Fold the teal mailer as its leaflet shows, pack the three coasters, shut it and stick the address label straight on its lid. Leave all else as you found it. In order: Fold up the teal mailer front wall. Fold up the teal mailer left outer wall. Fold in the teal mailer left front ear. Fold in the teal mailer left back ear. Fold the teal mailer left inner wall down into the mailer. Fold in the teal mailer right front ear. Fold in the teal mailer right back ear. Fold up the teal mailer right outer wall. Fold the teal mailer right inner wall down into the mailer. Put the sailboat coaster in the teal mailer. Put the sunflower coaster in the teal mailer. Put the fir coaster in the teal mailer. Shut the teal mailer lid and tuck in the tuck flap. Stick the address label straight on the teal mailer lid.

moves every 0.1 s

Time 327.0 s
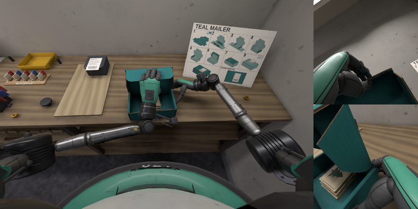C556 R520628355433565464453500588096t516490623i521606624m504606625r487607622l472604602e580585271 L501588350515514598500599486000t515460624i521447625m504444626r487445622l472448610e417583268 E499555

L498524505508500500500
L498518505500501500500
Li498514494r501506497
hold
L498514504495501499500
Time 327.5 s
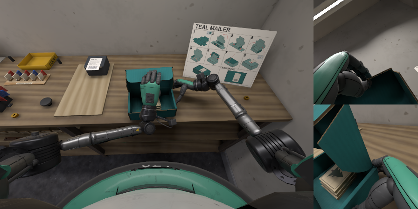C556 R520628355433565464453500588096t515490623i521606624m504606625r487607622l472604602e580585272 L501590350515506599499600494000t515459623i520445625m504442627r487443622l472447610e420584269 E499555

hold
hold
hold
Ri501499501 Lr501505498
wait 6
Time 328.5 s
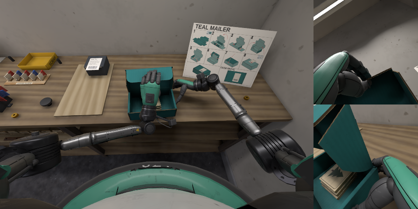C556 R520628355433565464453500588096t515491623i522606624m504606625r487607622l472604602e580585272 L501590350515506599499600494000t514459623i520445625m504442627r488443622l472447610e420584269 E499555

hold
hold
hold
Ri500499501
hold
hold
Ri499498501
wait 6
Ri501498500
Lt502486495i500508497m500508497r500503499l500502499
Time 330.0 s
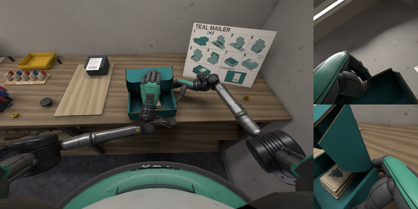C556 R520628355433565464453500588096t515491623i521605624m504606625r487607622l472604602e580585271 L501590350515506599499600494000t514459623i520445625m504442627r488443622l472447610e420584269 E499555

Lt500499500i500501500m500501500r500501500l500501500
Lt500501500i500499500m500499500r500499500l500499500
Ri500499501 Lt500501499i500500499m500500499r500500499l500499500
Ri500500501 Lt500501500i500501499m500501499r501501499l501500499
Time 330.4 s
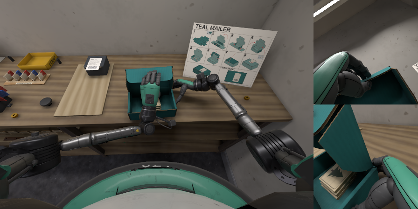C556 R520628355433565464453500588096t516490623i521604624m504606625r487607622l472604602e580585271 L501592350516508598499600492008t514462624i520441626m504436628r487437623l472444611e420584268 E499555

Ri500501500 Lt500501500i500500499m500501499r501501499l501500499
Lt501508500i500495499m501496498r501496499l499490499
Lt501513500i500491499m501495497r500492499l500487499
Ri499502500 Lt501510500i501491499m501496496r500494498l500488499
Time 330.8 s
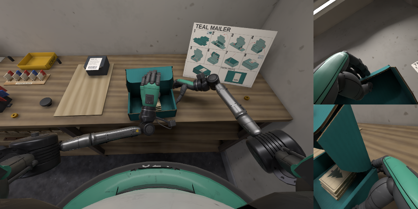C556 R520628355433565464453500588096t516490623i521604625m504606625r487607622l472604602e581585271 L501593350516510598500600490021t515469624i520435625m504431627r488431623l472435610e420584268 E499555

Li501494499m500499497r500498498l501493499
L499501501m500502498r500501498l500498500
Ri500501500 L499500501t500500501i501500500m500504499r500503499
L499499501i501501501m500505499r500504499l500501500
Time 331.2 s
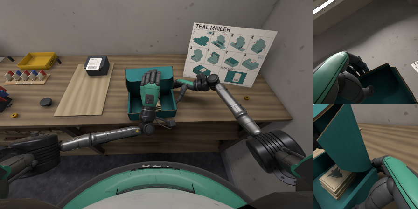C556 R520628355433565464453500588096t516491623i521606624m504606625r487607622l472604602e580585271 L501593350516510598500599490031t515474624i521429624m504428625r488428621l473429609e420584268 E499555

L499498502i500503501m500506499l500501500
L499498502i499503501r500504500
Rt501502500 L499497501i499503500m500505500r500504500
L498495497t500502500i500499500m499502500r500500501l500498500
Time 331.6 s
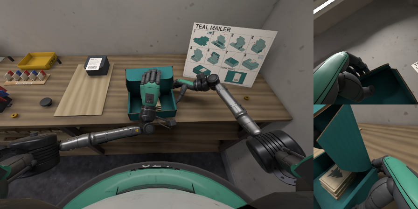C556 R520628355433565464453500588096t516491623i521606624m504606625r487607622l472604602e581585271 L501591350516510598500599490027t515474625i521432626m504431624r488431621l473430609e420584268 E499555

L497492489
Rt500502501 L496488481499500500500t500505500i500496500m500497500r500496500l500495500e487497495
Rt500500501 L495483477498500499500t500509500i500491500m500491500r500490500l500491500e483496493
Rt499499501 L495479480494500499500t500510500i500490500m500488500r500489500l500490500e483495493
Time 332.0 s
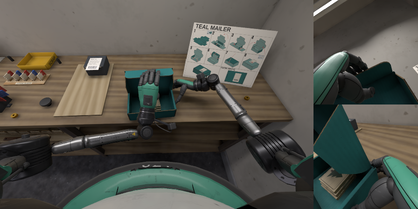C556 R520628355433565464453500588096t516492623i521606624m504606625r487607622l472604602e581585270 L500587343516512598500599488036t515479625i521427626m504428625r488427621l473424609e415583266 E499555

Rt499498500 L496479489487500498500
Rt500498499 L498480498483500498500
Rt500498499 L499482501482501497500
Rt500498500 L499483502481501497500
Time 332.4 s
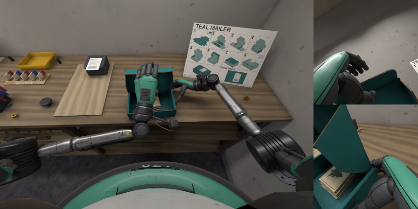C556 R520628355433565464453500588096t515490623i521606624m504606625r487607622l472604602e581585271 L499579341517532593503594467051t515486625i521420626m504419625r488419621l473417609e410581264 E499555

L499483502481501497500
Rt500499500 L499483502481501498500
L499484502481501498500e498492510
L499485503481501498500
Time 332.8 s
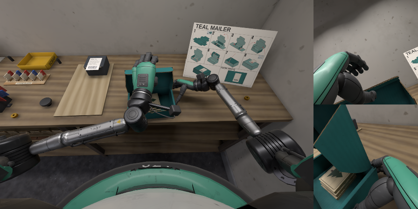C556 R520628355433565464453500588096t515488623i521606624m504606625r487607622l472604602e581585270 L499573341520555581506582443052t515486625i521420626m504419625r488419621l473417609e408579266 E499555

L499486504481501497500
L499487505481501497500
L500487505481501498500
L500490504484501498500
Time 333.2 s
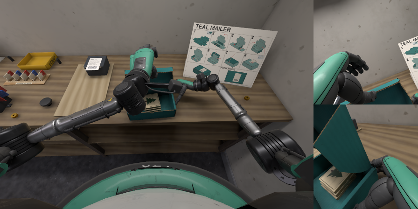C556 R520628355433565464453500588096t515488623i521606624m504606625r487607622l472604602e581585270 L498569343523574564508564423052t515486625i521420626m504419625r488419621l473417609e410576271 E499555

hold
L500499500
hold
hold
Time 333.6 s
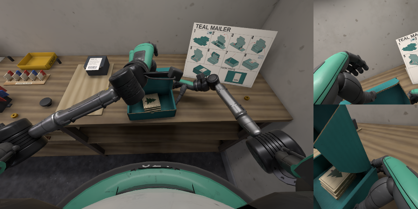C556 R520628355433565464453500588096t515488623i521606624m504606625r487607622l472604602e581585270 L498568343524578558509558419052t515486625i521420626m504419625r488419621l473417609e411575273 E499555

R499500499500497500500 L504502518493501499500e506494512
R498500499500495500500 L508504536486501498500e515490522
R499500500500496500500 L509507541483501497500e519490523
R500500501500498500500 L508509533483500497500
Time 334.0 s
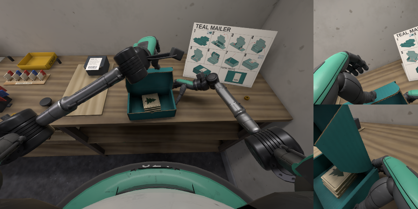C556 R519628354434565461449500586096t515488623i521606624m504606625r487607622l472604602e580584272 L501569353527585545509545411052t515486625i521420626m504419625r488419621l473417609e416572279 E499555

L506511522483500497500
L505512513483501497500
L504515501485501497500
L504517492487500498500
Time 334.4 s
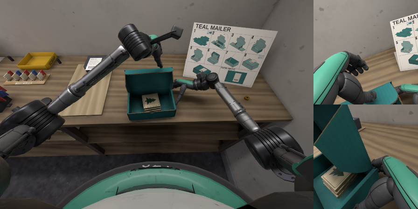C556 R519628354435565461448500586096t515488623i521606624m504606625r487607622l472604602e580584273 L503575359531592524510522403052t515486625i521420626m504419625r488419621l473417609e422571284 E499555

L502521481488500499500
L502523474489500499500
L502525471490500499500t500501500
L502525473490500499500e496508490
